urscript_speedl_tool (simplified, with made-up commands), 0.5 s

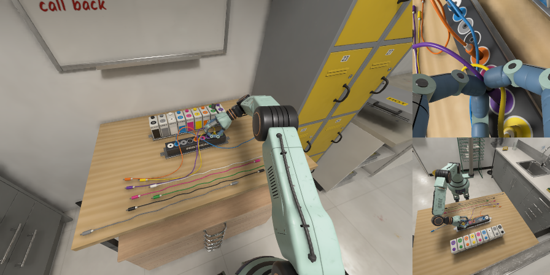R -2 560 611, -80 56 -22, 37 75 55, 4, tips 0 -3 133, 15 3 133, -10 5 132. Base. Camera 647, 0 70 72, 100 0 0

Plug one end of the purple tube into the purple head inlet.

speedl(in_tool([-0.009, 0.004, -0.007, -0.08, 0.00, -0.06]), a=5)
rq_move(255)
set_thumb([0.000, 0.000, 0.000])
set_index([-0.002, -0.001, 0.000])
set_middle([0.002, -0.002, -0.002])
set_base([0.000, 0.000, 0.000])
